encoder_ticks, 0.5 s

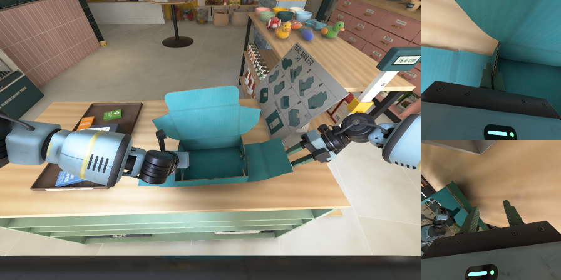R joints 108 62 -103 90 -51 56 -162, 505 -288 58, -1 65 -76, -19 -75 -63, 54. L joints 115 31 -122 114 -157 61 -68, 540 113 31, 67 -12 -73, -6 -99 11, 2. Torso joints 391. Base. Head 0 50. Camera 196 0 539, 64 0 -77, 0 -100 0
3274,2757,882,3068,1463,2680,209,54,3358,2401,663,3343,267,2744,1274,2,391,0,0,2048,2048,2621

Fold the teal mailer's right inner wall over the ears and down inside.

3243,2721,919,3100,1546,2626,250,55,3346,2353,645,3327,241,2827,1262,0,390,0,0,2048,2049,2621
